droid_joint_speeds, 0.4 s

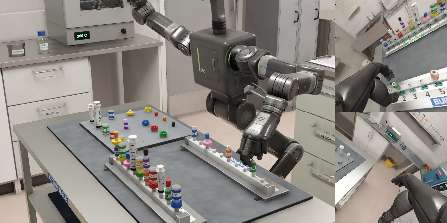R joints 148 65 -77 89 -84 115 -154, 369 -394 1273, 0 0 -100, 100 0 0, 96, tips 15 -12 123, 21 106 124, 4 106 125, -13 107 122, -28 104 102. L joints 66 91 -48 65 93 -64 -12, 427 710 951, 0 0 -100, -97 -25 0, 39, tips 15 -19 124, 24 -74 125, 6 -74 125, -10 -40 66, -22 -40 59. Torso joints 214. Base. Camera 1241 1654 1534, -46 -82 -33, -87 50 -2

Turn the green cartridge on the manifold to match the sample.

[0.00, 0.00, 0.00, 0.00, 0.00, 0.00, 0.00, 0.00, 0.000, 0.000, 0.000, 0.000, 0.000, 0.000, 0.000, 0.000, 0.000, 0.000, 0.000, 0.000, 0.000, 0.000, 0.000, -0.07, 0.03, -0.07, 0.04, 0.07, 0.13, 0.01, 0.59, 0.000, 0.000, 0.000, 0.000, 0.000, 0.000, 0.000, 0.000, 0.000, 0.000, 0.000, 0.000, 0.000, 0.000, 0.000, 0.000, 0.000, 0.000, 0.000]
